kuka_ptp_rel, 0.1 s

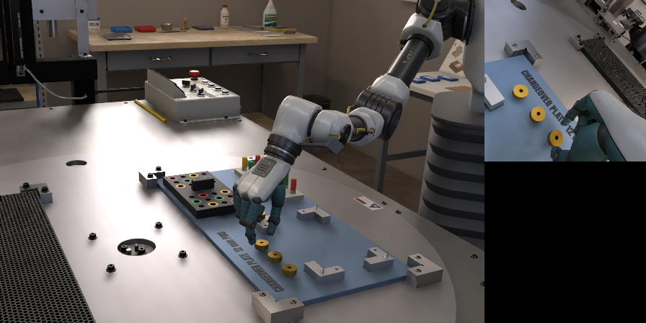R joints 46 17 56 2 -67 16, 648 -424 44, 0 0 -100, 91 -42 0, 21, tips 15 22 124, 16 72 126, 6 44 74, -10 40 66, -22 39 59. Torso joints 406. Base. Camera 1616 -157 533, -90 -29 -33, -32 95 4

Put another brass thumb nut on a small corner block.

PTP_REL {A1 -0.05, A2 -0.06, A3 -0.71, A4 -0.04, A5 0.75, A6 0.01}
GRIP(20.8)
